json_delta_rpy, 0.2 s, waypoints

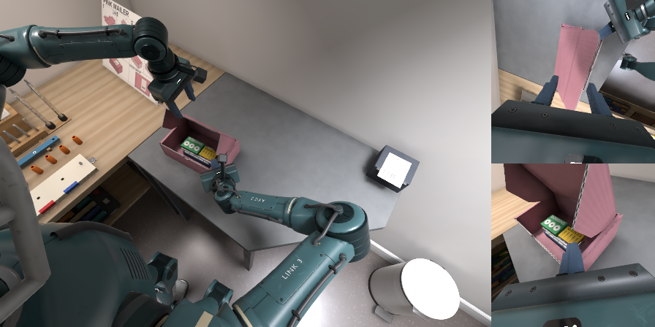R 482 13 901, 63 61 -49, 70 -72 1, 0. L 516 96 1108, 15 -2 -99, -98 10 -15, 55. Base. Camera 159 -250 1594, 46 21 -87, 41 -91 0

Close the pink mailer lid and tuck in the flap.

{"right": {"position": {"x": -0.7, "y": -3.4, "z": -7.5}, "rotation": {"roll": -0.3, "pitch": 0.8, "yaw": -0.3}}, "left": {"position": {"x": -1.0, "y": -0.2, "z": 5.0}, "rotation": {"roll": 0.1, "pitch": 0.1, "yaw": 0.0}}}
